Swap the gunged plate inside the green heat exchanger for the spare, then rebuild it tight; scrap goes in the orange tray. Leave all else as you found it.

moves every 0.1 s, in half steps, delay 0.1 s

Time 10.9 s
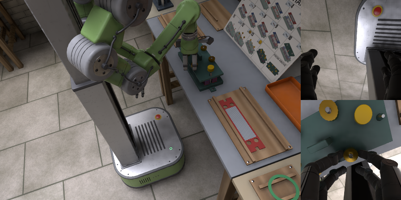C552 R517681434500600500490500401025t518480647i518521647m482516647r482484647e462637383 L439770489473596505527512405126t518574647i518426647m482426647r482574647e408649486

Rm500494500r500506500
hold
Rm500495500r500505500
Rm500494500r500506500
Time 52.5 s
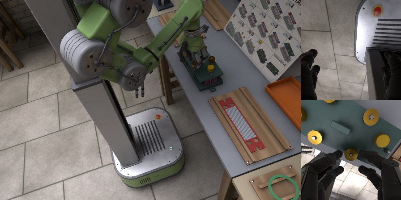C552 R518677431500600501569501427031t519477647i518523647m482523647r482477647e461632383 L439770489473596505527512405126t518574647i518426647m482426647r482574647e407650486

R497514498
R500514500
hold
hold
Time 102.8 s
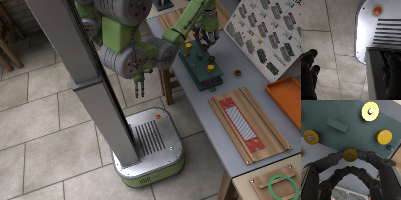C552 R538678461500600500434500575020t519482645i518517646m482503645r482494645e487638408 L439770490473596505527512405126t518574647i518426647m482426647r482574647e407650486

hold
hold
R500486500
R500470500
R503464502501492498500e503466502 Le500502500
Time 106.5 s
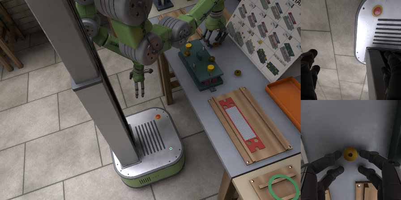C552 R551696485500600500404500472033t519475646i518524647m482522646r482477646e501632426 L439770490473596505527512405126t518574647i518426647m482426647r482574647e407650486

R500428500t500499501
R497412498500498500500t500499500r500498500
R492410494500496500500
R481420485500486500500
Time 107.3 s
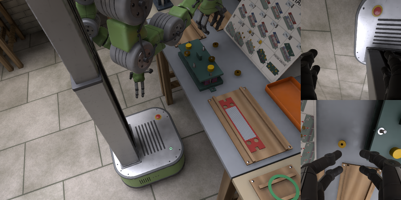C552 R542671478500600501415501447034t518475646i518525647m482525646r482475647e495623420 L439770490473596505527512405126t518574647i518426647m482426647r482574647e407650486

R395500416497414500500e424526416 Le497500500
R398502419496414502500e428526417
R405502427498420503500e436522420 Le499500502
R422504440498434503500e450518434 Le502498501
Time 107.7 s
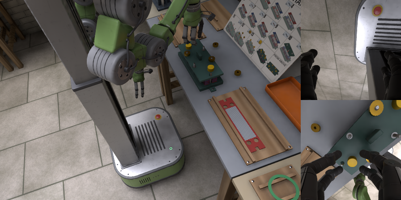C552 R519671459501600501466502406034t518475646i518525647m482525646r482475647e476629398 L438770489473596505527512405126t518574647i518426647m482426647r482574647e406651486

R444508454496452502500e465510450
R466524472496470502500
R485544486
R495548496
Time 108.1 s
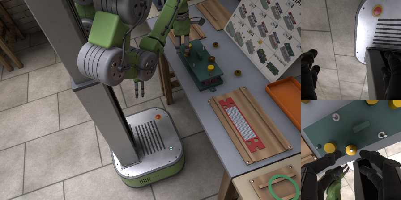C552 R511674453501600500489501401034t518475646i518525647m482525646r482475647e471631391 L439770489473596505527512405126t518574647i518426647m482426647r482574647e407651486

R500540500
R500526500t500504500i500495500m500495500r500505500
hold
Rt500504500i500495500r500505500
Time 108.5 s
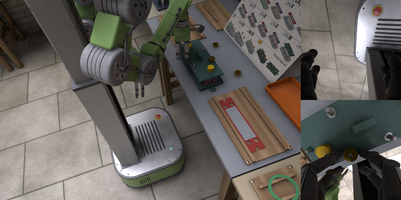C552 R511681453500600500489500401028t518478646i518522647m482522646r482478647e471636390 L439770489473596505527512405126t518574647i518426647m482426647r482574647e406651486

Rt500504500i500495500m500495500r500505500
Rt500504500i500495500m500495500r500505500
Rt500499500i500499500m500495500r500505500
Rt500499500m500495500r500505500
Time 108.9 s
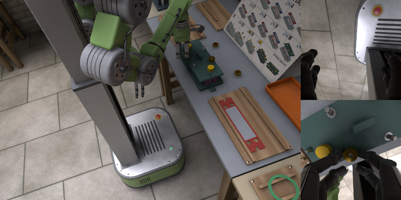C552 R511681453500600500489500401023t518480647i518519647m482517646r482483647e470636390 L439770489473596505527512405126t518574647i518426647m482426647r482574647e406651486

Rm500495500r500505500
Rm500495500r500505500
Rm500495500r500505500
Rm500495500r500505500
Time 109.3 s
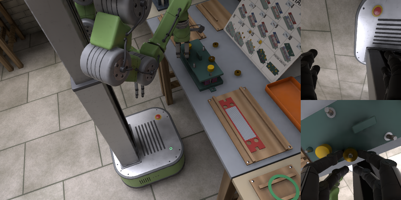C552 R511681453500600500489500401025t518479647i518520647m482512647r482489647e470636390 L439770489473596505527512405126t518574647i518426647m482426647r482574647e406651486

Rm500495500r500505500
Rm500495500r500505500
Rt500508497i500488496m500490495r500510495
Rt500524489i500466483m500470480r500530480
Rt500536480i500451466m500456462r500544462
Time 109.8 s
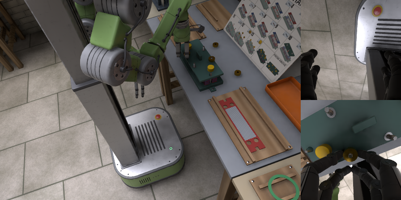C552 R511681453500600500489500401021t518481646i518518647m482506646r482494646e470636390 L439770489473596505527512405126t518574647i518426647m482426647r482574647e406651486

Rt500538476i500449460m500454457r500546456
Rt500538476i500449460
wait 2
R499498494500474500500r500545458
R500498490500450500500
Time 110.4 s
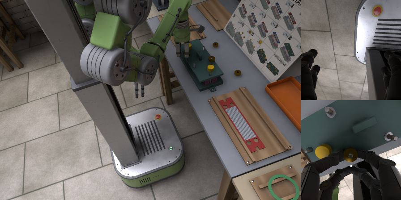C552 R511681453500600500491500400018t519483645i518517646m482505645r482496645e470636390 L439770489473596505527512405126t518574647i518426647m482426647r482574647e406651486

R501498488500440500500
R503498490500438500500
R503498490500438500500
R505500491501440498500
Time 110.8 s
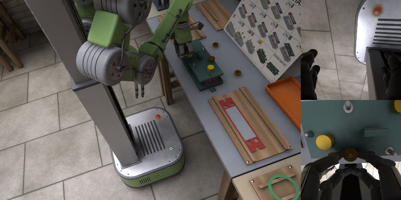C552 R511681451500600500537500407019t521482645i518517646m482505645r482496645e469633388 L439770489473596505527512405126t518574647i518426647m482426647r482574647e406651486

R502500494501460498500
hold
hold
hold
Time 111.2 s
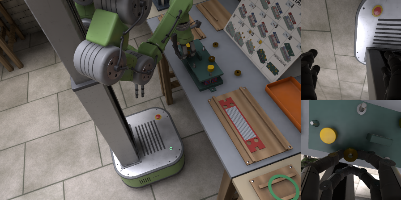C552 R511681450500600500552500415019t520483645i518517646m482505645r482496645e469632387 L439770489473596505527512405126t518574647i518426647m482426647r482574647e406651486

R504498495500470500500e502506501 Le500498500
R506498492500440500500t498537477i501449460
R507500491500426500500i501449460
R508500493500432500500t499529484i501457473m500462471r500538471e500498500 Le500498500
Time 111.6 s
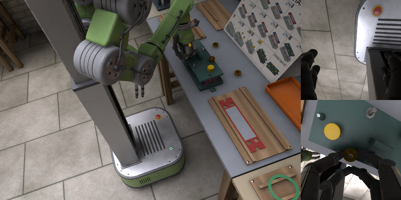C552 R512681449500600500573500432019t520483645i518517646m482505645r482496645e469633387 L439770489473596505527512405126t518574647i518426647m482426647r482574647e407650486

R505498494500456500500t500511496i501483494m500485493r500515493e500502503
Rt501500500i500500501m500500501r500500501e500502500
R500500500500496500500t500499500i500501500m500501500r500499500
Rt500499499i500501499m500501499r500499499
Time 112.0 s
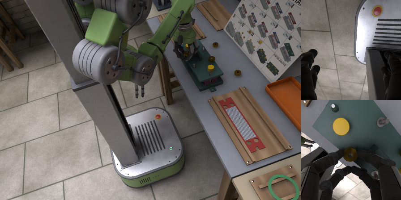C552 R513681448500600500588500453022t520481646i518519647m482506646r482494646e468632387 L439770489473596505527512405126t518574647i518426647m482426647r482574647e407650486

R500500500t499498499i500502499m500501498r500499498
Rt499494500i500505500m500506500r500494500
Rt499492501i500508500m500515501r500485501
Rt499494501i500509500m500515501r500485501
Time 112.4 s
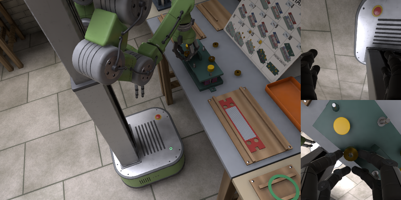C552 R513681448500600500588500453028t519476645i518520646m482510645r482490645e468632387 L439770489473596505527512405126t518574647i518426647m482426647r482574647e407650486

Rt499499501i500509500m500511501r500489501
R503500500500508500500t499502500i500509500r500494500
R499500504500546500500t500503500i500509500
R494500508500586500500i500509501
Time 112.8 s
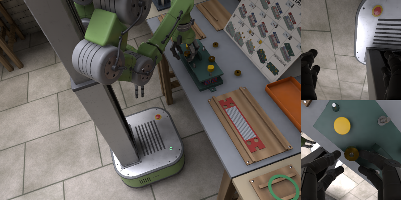C552 R512681448500600500586500448035t518474646i518524646m482523646r482477646e468632387 L438770489473596505527512405126t518574647i518426647m482426647r482574647e407650486

R493500512502608501500i500504501m500501500
R493500515502614501500i500496501
R495500516500614500500i500494500
R497500518500612500500
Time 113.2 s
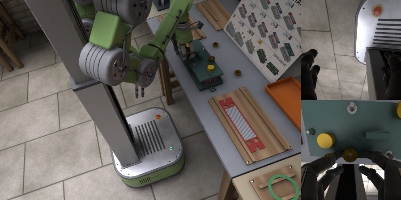C552 R511681451500600500525500403038t519475646i518529647m482524647r482476646e470637388 L439770489473596505527512405126t518574647i518426647m482426647r482574647e407650486

R499500517500612500500i500497500
R503500515500606500500t500502500i500498500m500497500r500502500e511510516
R504500508500568500500t500504500i500495500m500495500r500504500
R503500502500526500500t500504500i500495500m500495500
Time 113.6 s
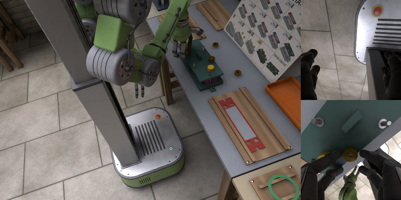C552 R511681455500600500451500413032t519476646i518525647m482523647r482477646e472641392 L439770489473596505527512405126t518574647i518426647m482426647r482574647e407650486

Rt500504500i500495500m500495500r500504500
Rt500504500i500495500m500496500r500504500
Rt499500500i500499500m500499500r500500501
Rt500514494i500478491m500479491r500520492
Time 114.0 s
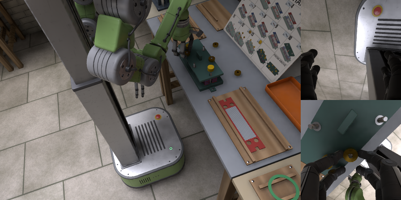C552 R512681455500600500447500415024t519480647i518520647m482517647r482481646e472641392 L439770489473596505527512405126t518574647i518426647m482426647r482574647e407650486

Rt500528486i500461477m500463477r500537478
R498498499500494500500t500532482i500456471m500460472r500540473
R496498495500464500500t500529485i500461476m500475483r500526483
R496498489500432500500t500528486i500462478m500477486r500524486
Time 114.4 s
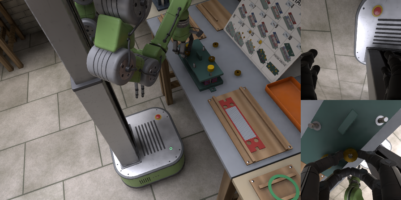C552 R511681455500600500450500413019t519482645i518517646m482503640r482494641e472641392 L439770489473596505527512405126t518574647i518426647m482426647r482574647e407650486

R495498486500414500500t499526488i500464480m500479488r500522488
R498498486500410500500t499525489i500465482m500480489r500521489
R501498486500410500500t499523490i500467483m500481490r500519490
R502498484500412500500t499522490i500468484m500483491r500518491
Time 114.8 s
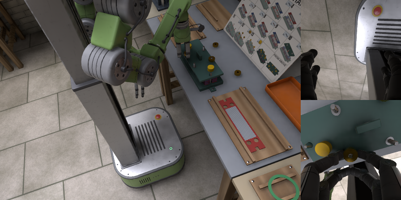C552 R511681452500600500517500401020t519482646i518518646m482504641r482494642e470636389 L439770489473596505527512405126t518574647i518426647m482426647r482574647e407650486

R504498485500412500500t499520491i500471486m500486492r500515492
R507500488500410500500t499518493i500474488m500488494r500513494
R509500489500410500500t500517493i500476489m500490495r500511494
R509498489500416500500t500512496i500482493m500493497r500508497e497492498
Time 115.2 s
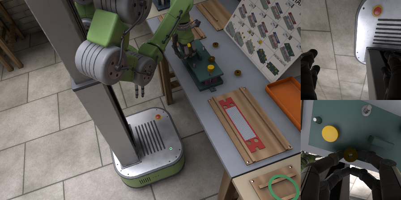C552 R512681449500600500572500431020t519482646i518518646m482504642r482493642e469633387 L439770489473596505527512405126t518574647i518426647m482426647r482574647e407650486

R505500494500446500500t500504499i500494499m500497499r500503499e500500500
Rt499500500i500501500m500500499r500500499e500500500
R500500500500496500500t499499500i500501500m500501500r500499500
Rt500498499i500501499m500501499r500499499
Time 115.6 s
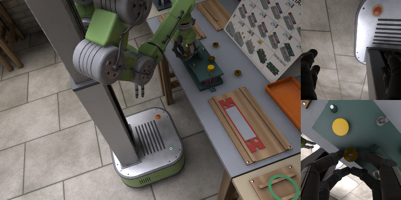C552 R513681449500600500587500450024t519480647i518520647m482506642r482492643e468632387 L439770489473596505527512405126t518574647i518426647m482426647r482574647e407650486

R501500498i500502500m500502500r500498500
Rt500495500i500505500m500507501r500493501
Ri500506500m500513503r500489503
Ri500506500m500514504r500488503
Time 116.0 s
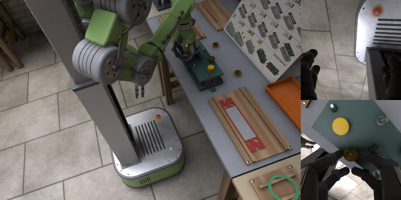C552 R513681448500600500587500450028t519477646i518521646m482510642r482488643e468632387 L439770489473596505527512405126t518574647i518426647m482426647r482574647e407650486

Rt500500501i500507500m500511503
Ri500507501m500507502r500494502
Ri500507501
R503500500i500507502
Ri500508501
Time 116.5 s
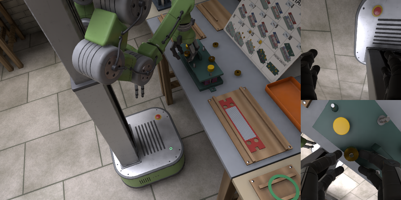C552 R512681448500600500587500450032t519476647i518524647m482524646r482476647e468632387 L439770489473596505527512405126t518574647i518426647m482426647r482574647e407650486

Rm500501500
R503498500
R503488500i500507501
R504478501500508500500t500504500i500501501m500498501r500503500
R509480507500548500500t500506499i500492500m500492500r500505500
R512488514500592500500t500506500i500487500m500495500r500505500
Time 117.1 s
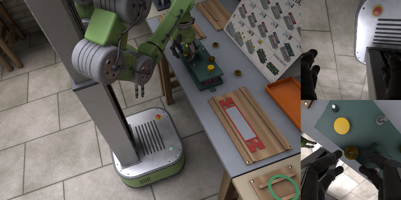C552 R513679448500600500586500448035t519477647i518528647m482524647r482476647e468631387 L439770489473596505527512405126t518574647i518426647m482426647r482574647e407650486

R513494520500614500500t500506500i500492500m500494500r500505500
R511498519500618500500t500499500i500494500m500495500r500505500
R507500511500618500500t500509496i500488495m500486495r500513495
R503498502500618500500t500502500i500497500m500498500r500502500e505508506
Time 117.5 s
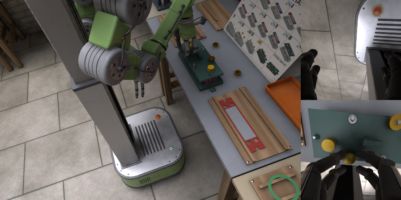C552 R515677452500600500529500404018t519483647i518517647m482517647r482483647e472635392 L439770489473596505527512405126t518574647i518426647m482426647r482574647e407650486

R500498500500618500500t500507498i500491497m500492497r500508497e502498501
R500500500500618500500t500512495i500482492m500484492r500517492
R500502500500620500500t500498501i500504501m500504501r500497501e500504500
R501500498500618500500e498496499 Le498502503
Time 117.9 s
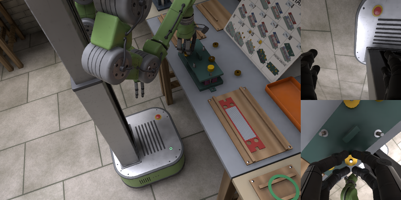C552 R516677452500600500446500416000t519491644i518505643m482506643r482493643e473637393 L439770489473596505527512405126t518574647i518426647m482426647r482574647e407650486

R498500499500618500500e498494499
R498500499500618500500m500504502r500496502e498498499
R500498500500618500500
R501502498500620500500e502506501
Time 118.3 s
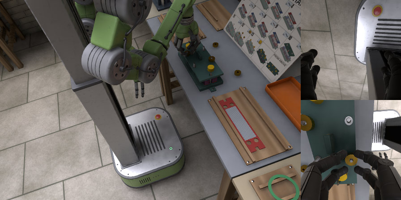C552 R516677452500600500401500485012t519486647i518514646m482514646r482486646e472636392 L439770489473596505527512405126t518574647i518426647m482426647r482574647e407650486

R503506500500620500500e500504500
R500512500500618500500t500503500i500498500m500497500r500503500
R500516500500618500500t500505500i500495500m500495500r500506500e498516499
R500516500500610500500t500505500m500494500e498512499
